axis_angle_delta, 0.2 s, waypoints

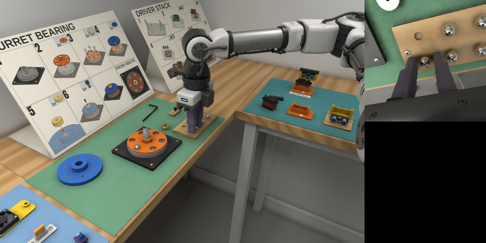R 656 -124 24, 0 -1 -100, 5 -100 1, 24. Base. Camera 311 434 453, 48 -69 -53, -82 -57 0

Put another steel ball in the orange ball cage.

position: 0.0 0.0 0.1; rotation: 0.80 -0.58 0.18 0.3; gripper: 0.0
base: 0.0 0.0 0.0
